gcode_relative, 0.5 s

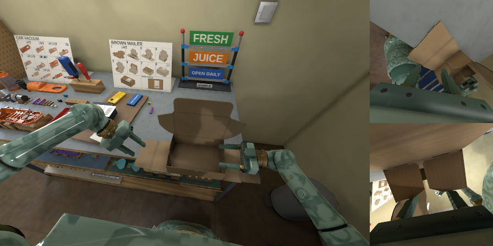R 404 -104 859, 3 99 -13, -100 3 1, 70. L 382 240 864, -3 -56 -83, 54 -71 45, 50. Base. Head 8 50. Camera 154 11 1336, 64 9 -77, 14 -99 0

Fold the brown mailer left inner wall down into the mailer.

T1 G91 G1 X0.0 Y0.0 Z0.0 A0.0 B0.0 C0.0 S70.2
T2 G91 G1 X-32.4 Y56.9 Z-46.3 A11.2 B-20.7 C-25.4 S50.1
